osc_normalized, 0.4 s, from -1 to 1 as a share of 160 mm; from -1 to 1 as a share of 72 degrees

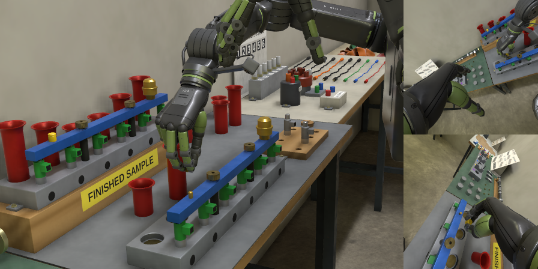R 456 197 165, 0 -2 -100, 33 94 -2, 6, tips 15 36 124, 24 55 125, 6 58 125, -10 43 56, -22 41 51. L 281 384 395, 0 0 -100, -100 0 0, 96, tips 15 12 123, 21 -106 124, 4 -106 125, -13 -107 122, -28 -104 102. Base. Camera 197 1100 519, 24 -92 -30, -97 -24 -4

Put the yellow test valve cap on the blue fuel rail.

[-0.058, 0.199, -0.090, 0.000, 0.000, 0.000, 1.00, 0.000, 0.000, 0.000, 0.000, 0.000, 0.000, 0.000, 0.000, 0.000, 0.000, 0.000, 0.000, 0.000, 0.000, 0.000, 0.000, -0.002, 0.000, 0.000, 0.000, 0.000, -1.00, 0.000, 0.000, 0.000, 0.000, 0.000, 0.000, 0.000, 0.000, 0.000, 0.000, 0.000, 0.000, 0.000, 0.000, 0.000, 0.000, 0.000, 0.000]
